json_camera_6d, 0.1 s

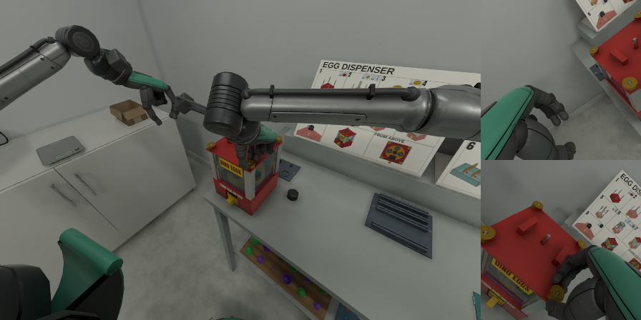R 23 2 431, 2 72 69, 49 -61 63, 25, tips 17 27 124, 24 65 125, 6 68 125, -9 41 58, -22 40 52. L -218 -125 503, 6 76 65, -63 53 -57, 31, tips 15 -24 125, 24 -70 125, 6 -70 125, -10 -41 66, -22 -39 59. Base. Head 25 34. Camera 1308, -5 -76 -65
{"right": {"position": [0.023, 0.002, 0.431], "rotation": [-0.870, -0.328, 0.367, 0.492, -0.606, 0.625], "gripper": 0.025, "thumb": [0.017, 0.027, 0.124], "index": [0.024, 0.065, 0.125], "middle": [0.006, 0.068, 0.125], "ring": [-0.009, 0.041, 0.058], "little": [-0.022, 0.040, 0.052]}, "left": {"position": [-0.218, -0.125, 0.503], "rotation": [0.774, 0.378, -0.507, -0.630, 0.533, -0.565], "gripper": 0.031, "thumb": [0.015, -0.024, 0.125], "index": [0.024, -0.070, 0.125], "middle": [0.006, -0.070, 0.125], "ring": [-0.010, -0.041, 0.066], "little": [-0.022, -0.039, 0.059]}, "base": [0.000, 0.000, 0.000], "head": [0.433, 0.599]}

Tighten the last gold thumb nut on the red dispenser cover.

{"right": {"position": [0.024, 0.003, 0.431], "rotation": [-0.909, -0.276, 0.314, 0.417, -0.623, 0.662], "gripper": 0.023, "thumb": [0.017, 0.029, 0.124], "index": [0.024, 0.067, 0.125], "middle": [0.006, 0.068, 0.125], "ring": [-0.009, 0.041, 0.057], "little": [-0.021, 0.041, 0.052]}, "left": {"position": [-0.217, -0.125, 0.503], "rotation": [0.775, 0.379, -0.506, -0.630, 0.532, -0.565], "gripper": 0.031, "thumb": [0.015, -0.024, 0.125], "index": [0.024, -0.071, 0.125], "middle": [0.006, -0.070, 0.125], "ring": [-0.010, -0.041, 0.066], "little": [-0.021, -0.039, 0.059]}, "base": [0.000, 0.000, 0.001], "head": [0.431, 0.599]}
